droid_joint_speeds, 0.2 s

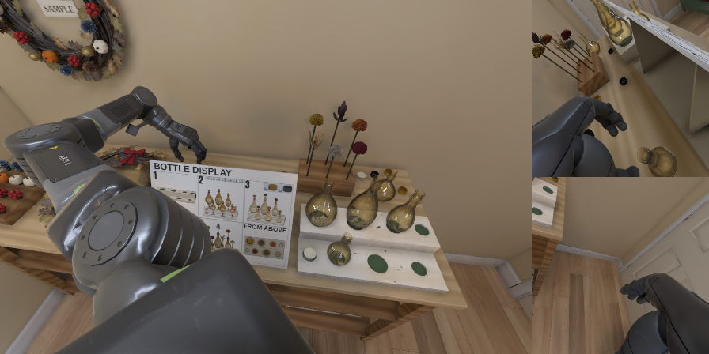R joints -53 65 67 127 83 -71 3, 300 -438 1085, 0 0 -100, 98 20 0, 96, tips 15 -12 123, 21 106 124, 4 106 125, -13 107 122, -28 104 102. L joints 110 110 -117 62 125 -82 -96, 179 682 978, 1 -1 -100, -72 69 -1, 48, tips 15 -15 124, 24 -78 125, 6 -79 125, -10 -40 66, -22 -39 59. Torso joints 386. Base. Head 53 46. Camera 37 66 1480, 42 55 -72, 79 -61 0

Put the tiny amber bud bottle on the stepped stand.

[0.00, 0.00, 0.00, 0.00, 0.00, 0.00, 0.00, 0.00, 0.000, 0.000, 0.000, 0.000, 0.000, 0.000, 0.000, 0.000, 0.000, 0.000, 0.000, 0.000, 0.000, 0.000, 0.000, 0.07, -0.07, -0.27, -0.16, 0.12, 0.06, -0.19, 0.50, 0.000, 0.000, 0.000, 0.000, 0.000, 0.000, 0.000, 0.000, 0.000, 0.000, 0.000, 0.000, 0.000, 0.000, 0.000, 0.000, 0.000, 0.000, 0.00, 0.00, 0.00]
